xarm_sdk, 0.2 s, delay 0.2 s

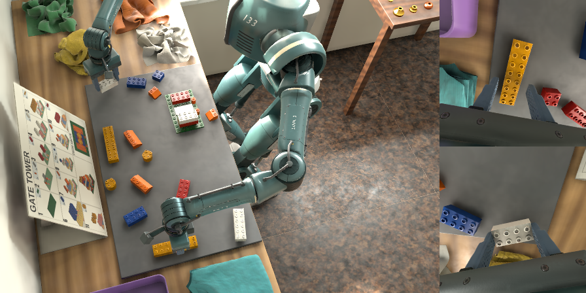R 533 -131 57, 0 0 -100, 97 26 0, 63. L 501 484 57, -1 0 -100, -13 -99 0, 50. Base. Camera 626 932 1373, -23 -45 -86, -92 38 5
right.set_servo_cartesian([533.1, -131.4, 57.1, 179.9, -0.2, 105.1])
right.set_gripper_position(484)
left.set_servo_cartesian([501.2, 484.1, 57.4, 180.0, 0.6, -7.5])
left.set_gripper_position(384)
base.move(0.0, 0.0, 0.0)

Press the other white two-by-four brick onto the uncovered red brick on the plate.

right.set_servo_cartesian([456.5, -86.1, 83.1, 180.2, -0.1, 98.1])
right.set_gripper_position(407)
left.set_servo_cartesian([501.1, 484.2, 57.5, 180.0, 0.6, -7.5])
base.move(-0.1, -0.1, 0.0)
